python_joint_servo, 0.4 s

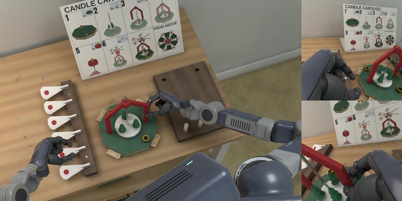R joints 64 62 -115 93 102 -7 24, 501 -77 66, 1 84 -54, 100 -2 -1, 5, tips 16 36 124, 24 56 126, 7 56 125, -10 43 56, -22 42 51. L joints 102 60 -96 120 91 -47 21, 407 202 182, 6 -71 -70, -100 1 -9, 8, tips 15 -31 124, 16 -63 125, 6 -44 75, -10 -40 66, -21 -39 60. Torso joints 646. Base. Camera -37 88 1307, 42 -14 -90, -32 -95 -1
right.servo_j([1.113, 1.086, -2.013, 1.630, 1.774, -0.130, 0.425])
right.gripper.move(0.005)
right.move_thumb(0.016, 0.036, 0.124)
right.move_index(0.024, 0.056, 0.126)
right.move_middle(0.007, 0.056, 0.125)
right.move_ring(-0.010, 0.043, 0.056)
right.move_little(-0.022, 0.042, 0.051)
left.servo_j([1.787, 1.042, -1.670, 2.094, 1.581, -0.826, 0.358])
left.gripper.move(0.008)
left.move_thumb(0.015, -0.031, 0.124)
left.move_index(0.016, -0.063, 0.125)
left.move_middle(0.006, -0.044, 0.075)
left.move_ring(-0.010, -0.040, 0.066)
left.move_little(-0.021, -0.039, 0.060)
torso.move(0.646)
base.move(0.000, 0.000, 0.000)

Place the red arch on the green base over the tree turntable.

right.servo_j([1.100, 1.111, -2.041, 1.638, 1.754, -0.088, 0.453])
right.gripper.move(0.000)
right.move_thumb(0.017, 0.052, 0.119)
right.move_index(0.022, 0.049, 0.123)
right.move_middle(0.006, 0.049, 0.122)
right.move_ring(-0.011, 0.043, 0.056)
right.move_little(-0.022, 0.041, 0.051)
left.move_index(0.014, -0.063, 0.126)
